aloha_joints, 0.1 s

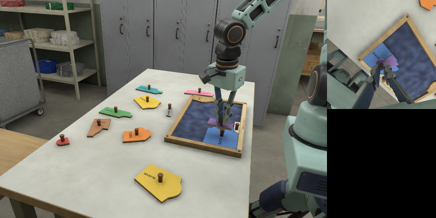R joints 89 25 96 141 -38 53 -31, 297 -43 946, -5 -10 -99, 91 -42 -1, 13. Torso joints 337. Base. Camera 249 699 1335, 29 -84 -45, -94 -34 2
[1.552, 0.429, 1.668, 2.452, -0.664, 0.928, -0.533, 0.09, 0.337, 0.000, 0.000, 0.000]

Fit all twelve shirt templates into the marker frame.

[1.674, 0.491, 1.632, 2.439, -0.775, 0.949, -0.680, 0.00, 0.337, 0.000, 0.000, 0.000]
